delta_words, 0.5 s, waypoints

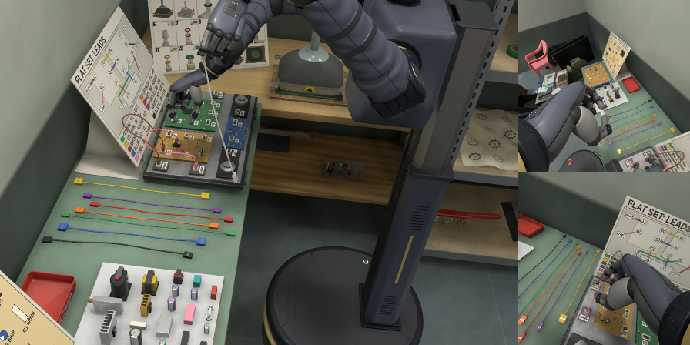R -132 932 1280, -3 94 -34, -100 0 10, 13, tips 15 27 124, 16 67 125, 6 43 74, -10 40 66, -22 39 60. L -78 664 1162, -42 91 4, 9 0 100, 4, tips 17 -33 107, 18 -59 108, 7 -44 67, -10 -42 59, -21 -41 53. Base. Camera 1899, 5 65 76, 100 -7 0

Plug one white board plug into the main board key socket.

R close 1t500500500i500499500m500500500r500501500l500500500 L right 0 tipaway 0 close 4t501497498i501504498m500500499r500500499l500500499 B500500500
